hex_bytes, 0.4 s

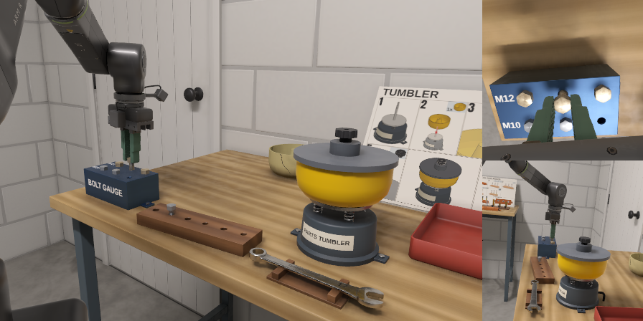R -261 219 868, -5 100 3, 79 5 -61, 18. Base. Camera 318, 0 25 97, 100 -1 0

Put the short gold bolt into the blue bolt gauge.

7FB8028C4800800800FFF800800800
